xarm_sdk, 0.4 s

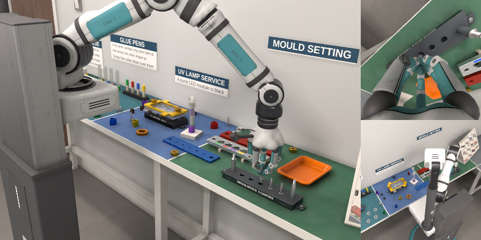R 404 -507 69, 0 0 -100, 100 0 0, 2, tips 0 -9 145, 8 -2 145, 5 7 145, -5 7 145, -9 -3 145. Base. Camera -470 -1050 633, 64 67 -37, 72 -69 1
arm.set_servo_cartesian([404.4, -507.5, 69.4, 179.8, -0.2, 90.3])
arm.set_gripper_position(9)
arm.move_thumb(0.0, -9.4, 145.2)
arm.move_index(8.0, -2.4, 145.2)
arm.move_middle(4.9, 6.8, 144.6)
arm.move_ring(-5.1, 7.2, 145.2)
arm.move_little(-9.2, -3.1, 144.9)
base.move(0.0, 0.0, 0.0)

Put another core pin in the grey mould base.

arm.set_servo_cartesian([404.7, -505.4, 69.2, 179.8, -0.1, 90.3])
arm.set_gripper_position(0)
arm.move_thumb(0.0, -2.1, 140.9)
arm.move_index(-4.9, 1.6, 136.4)
arm.move_middle(-1.4, -1.5, 138.4)
arm.move_ring(3.8, -3.8, 136.2)
arm.move_little(1.6, 0.8, 138.2)
